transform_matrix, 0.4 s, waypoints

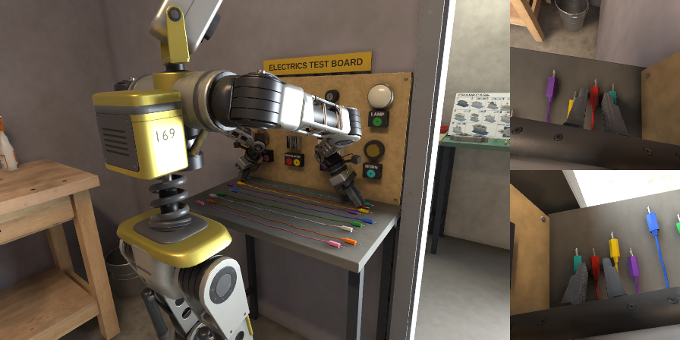R 563 -233 25, 10 -56 -82, -99 -12 -4, 24. L 553 292 25, 9 57 -82, 99 -9 4, 23. Base. Camera -416 -600 461, 73 62 -29, 63 -77 -5
right matrix: 0.073 -0.992 0.103 0.563 -0.820 -0.119 -0.560 -0.233 0.567 -0.044 -0.822 0.025; gripper: 0.024
left matrix: 0.052 0.995 0.086 0.553 0.818 -0.092 0.567 0.292 0.572 0.041 -0.819 0.025; gripper: 0.023
base: 0.000 0.000 0.000

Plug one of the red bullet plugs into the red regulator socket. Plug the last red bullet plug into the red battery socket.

right matrix: 0.068 -0.992 0.109 0.564 -0.818 -0.118 -0.563 -0.234 0.571 -0.051 -0.819 0.017
left matrix: 0.054 0.995 0.089 0.553 0.819 -0.096 0.566 0.292 0.572 0.042 -0.819 0.017
